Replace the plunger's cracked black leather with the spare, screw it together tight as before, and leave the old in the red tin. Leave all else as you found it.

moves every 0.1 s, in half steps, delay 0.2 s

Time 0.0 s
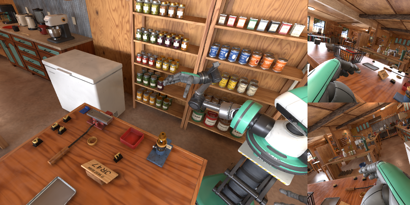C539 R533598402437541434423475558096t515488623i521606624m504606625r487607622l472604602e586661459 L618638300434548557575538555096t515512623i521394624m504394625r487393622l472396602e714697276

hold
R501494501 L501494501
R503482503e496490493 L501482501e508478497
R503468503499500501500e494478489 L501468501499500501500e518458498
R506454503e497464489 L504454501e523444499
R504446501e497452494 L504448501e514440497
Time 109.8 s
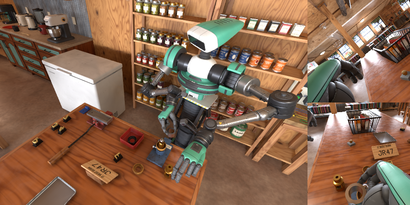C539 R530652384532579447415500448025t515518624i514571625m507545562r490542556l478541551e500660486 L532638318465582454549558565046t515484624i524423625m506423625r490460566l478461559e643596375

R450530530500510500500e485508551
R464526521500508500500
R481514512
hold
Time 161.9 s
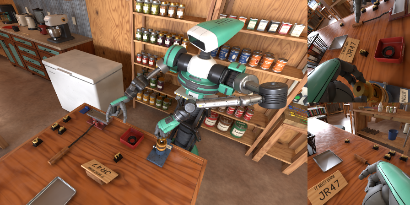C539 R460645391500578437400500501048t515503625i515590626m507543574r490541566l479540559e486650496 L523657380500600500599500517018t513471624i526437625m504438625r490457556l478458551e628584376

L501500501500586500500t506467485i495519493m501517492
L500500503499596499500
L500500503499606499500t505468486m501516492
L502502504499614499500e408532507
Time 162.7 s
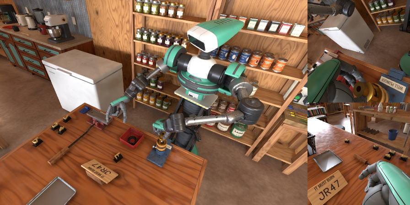C539 R460645391499578437400500501048t515503625i515590626m507543574r490541566l479540559e486650496 L523656380500600500546500411018t513471624i526437625m504438625r490457556l478458551e612605374

L504502504497614497500
L504502504496604499500e413488555
L504502504496596499500e434466553
L503500503496568499500t505468487i495517493m501512494e455462540
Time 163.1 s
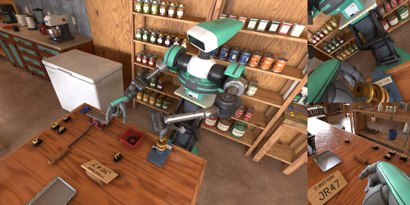C539 R460645391500578438400500501048t515503625i515590626m507543574r490541566l479540559e486650496 L522656380499600502468501405019t514472624i526438625m504439625r490457556l478458551e589606383

hold
L503500500496508499500
hold
Lt503466486
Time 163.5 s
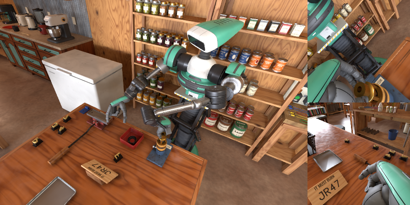C539 R460645391500578437400500501048t515503625i515590626m507543574r490541566l479540559e486650496 L522657380500600501428501430019t516473624i524437625m505440625r490457556l478458551e579601391

Lt502477492i497512496m501508497
Lt500494499i499503499m500502499
Lt500501500i500499500m500499500
Lt500501500i500499500m500498500
Lt500501500i500498500m500497500
Lt500501500i500498500m500497500
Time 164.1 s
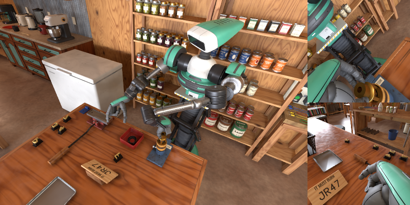C539 R460645391500578437400500501048t515503625i515590626m507543574r490541566l479540559e486650496 L523657380500600501428500431023t516476625i524436626m505439625r490457556l478458551e579601391

Lt500504499i500494500m500493500r500501502l500501501
L501500499500500500500t500507500i500491500m501490501r500504504l500502504
Lt499505500r500501505l500501503
Lt499501500m501495500r500501503l501501506
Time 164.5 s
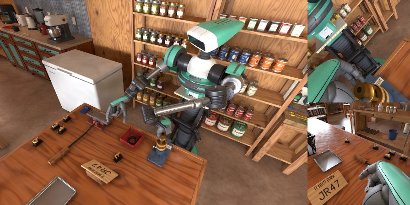C539 R460645391500578437400500501048t515503625i515590626m507543574r490541566l479540559e486650496 L523657380500600500428500431032t516479624i524431626m505433625r490458557l478459552e579601391

Lr500499504
Lt500499500l501501504
L500500500500486500500r500500503
L500500500500446500500r500500502
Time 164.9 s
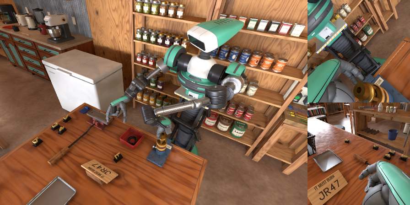C539 R460645391500578437400500501048t515503625i515590626m507543574r490541566l479540559e486650496 L523657380500600500428500431041t515481624i524425626m506426625r490459562l479461558e579601391

L501500499500406500500
L503498497501386501500r500501501e588490438
L503498497501382501500r500501501
L501496499501382501500e617478445
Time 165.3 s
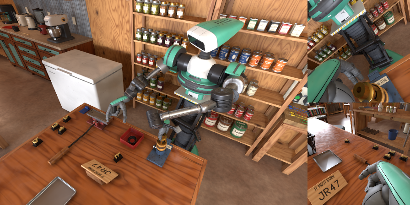C539 R460645391500578437400500501048t515503625i515590626m507543574r490541566l479540559e486650496 L523657380500600499463499407041t515481624i524425626m506426625r490459565l479461560e585602387

L500498500501382501500
L499496501502382504500e618468471
L501498501502382504500
L501496501502384504500e589444498
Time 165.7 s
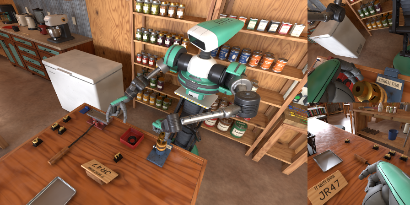C539 R460645391500578437400500501048t515503625i515590626m507543574r490541566l479540559e486650496 L523657380501600499543499410041t515481624i524425626m506426625r490460566l479461560e606598376

L500496503502390504500
L497496503500400503500e528406529
L497496506500410503500
L497496506501422501500e458370571
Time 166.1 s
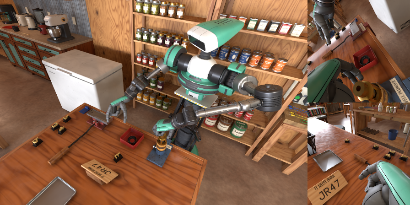C539 R460645391500578438400500501048t515503625i515590626m507543574r490541566l479540559e486650496 L523657380501600500591499458041t515481624i524425626m506426625r490460566l479461560e624587375

L500496503501436501500e454396569
L501496499500446500500e465438549
L501500501500450500500e477470528
L500500500501450501500e479482519
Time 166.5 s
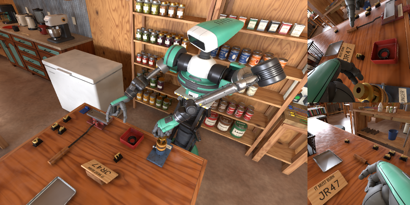C539 R460645391500578437400500501048t515503625i515590626m507543574r490541566l479540559e486650496 L523657380500600500599500517041t515481624i524425626m506426625r490460566l479461560e619565387

L500500500503438500500e482498505
L499500501501418499500e481524485
L497500500500398500500e471546473
L497500500499388501500e452562469
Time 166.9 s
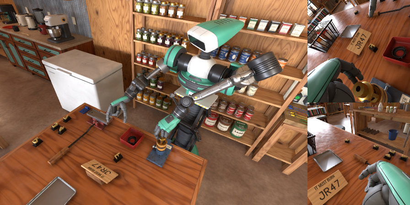C539 R460645391500578437400500501048t515503625i515590626m507543574r490541566l479540559e486650496 L523657380500600501584499554041t515481624i524425626m506426625r490460566l479461560e615561391

L499500499501384501500e430554487
L500500500503382500500
L500502503501382499500
L502502504501382499500
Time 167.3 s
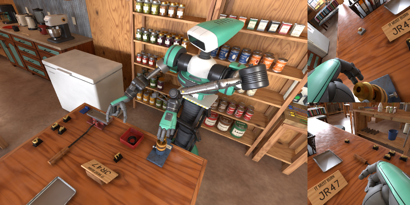C539 R460644391499578437400500501048t515503625i515590626m507543574r490541566l479540559e486650496 L523656380499600500523500597041t515481624i524425626m506426625r490460566l479461560e607571386

L502502504501382499500
L501502501503380500500
L501502501503382500500
L501502501503382500500e446552523
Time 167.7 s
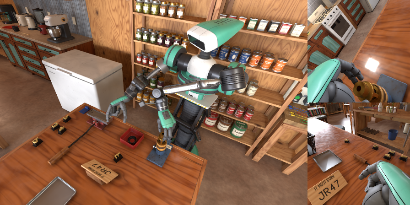C539 R460645391499578437400500501048t515503625i515590626m507543574r490541566l479540559e486650496 L523656380500600499445500583041t515481624i524425626m506426625r490460566l479461560e590577391

L501500501501400499500
L500500500500442500500
hold
hold
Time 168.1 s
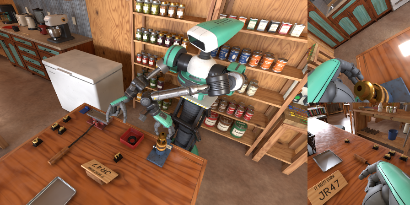C539 R460645391500578438400500501048t515503625i515590626m507543574r490541566l479540559e486650496 L523657380500600500403500524041t515481624i524425626m506426625r490460566l479461560e579588395

hold
Lt500498500i500503500m500501500
Lt500493500i500508500m500507500
Lt500488500i500513500m500512500
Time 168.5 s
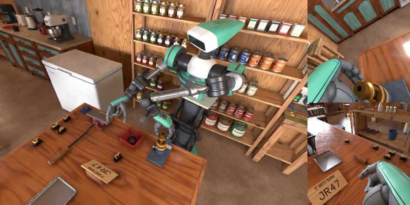C539 R460645391500578437400500501048t515503625i515590626m507543574r490541566l479540559e486650496 L523657380500600500402500521041t515481624i524425626m506426625r490460566l479461560e578589395

Lt500489500i499512500m500512500
L501498501i499504500m500505500
Lt501495499i499505499m500501499
Lt502480493i498511496m500508496r500500498l500499498
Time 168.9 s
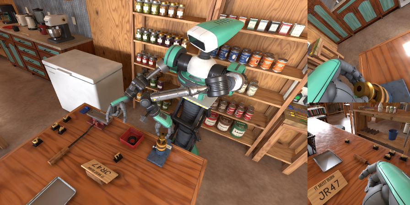C539 R460645391500578437400500501048t515503625i515590626m507543574r490541566l479540559e486650496 L523657380500600500402500521023t515473625i524435626m506435626r490460566l479461560e578589395

Lt504466486i497518493m499515493r500500497l501500497
L500500500500502500500t505462482i497521491m499517491r500500497l501500497
L500498500500536500500t505461482i496523491m499518491r500500497l501500497
L500498500500578500500t505464484i496522492m500517493r500500497
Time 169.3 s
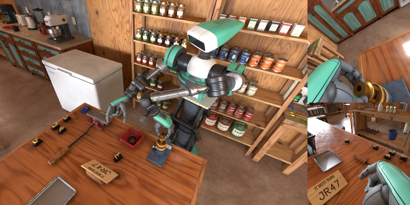C539 R460645391500578437400500501048t515503625i515590626m507543574r490541566l479540559e486650496 L523657380500600500402500521020t514471624i524435626m506437625r490460563l479461557e578589395

L500498500500604500500t503472489i497519494m501513495r500500497l500500498e542450484
L500498500500612500500r500500497l500500498
L499498499499612499500t502468487i498522492m500514493l500500498e565470465
L497498500499612501500t502466485i497523491m499516492r500499498l500499498
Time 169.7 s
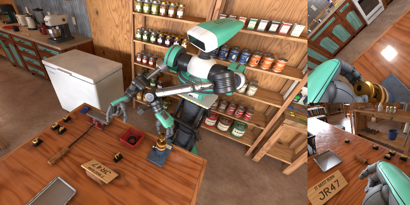C539 R460645391500578437400500501048t515503625i515590626m507543574r490541566l479540559e486650496 L523657380500600500421500561020t516471624i523435626m505437625r490460560l479461555e583583393

L496498499499612501500
L496496502499614501500i496522492r499499499l500499499
L496496502500614500500m500515493r499499499l500499499e594490467
L496496502500612500500
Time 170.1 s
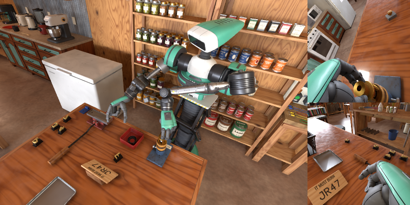C539 R460645391500578437400500500048t515503625i515590626m507543574r490541566l479540559e486650496 L524657380500600500487500599020t515471624i524435626m505437625r491459558l479460552e597578386

L496496502500612500500e594510473
L497496503500612500500t503467486r500499499l500499499
L497496503499602501500
L497496503500590503500e551524487
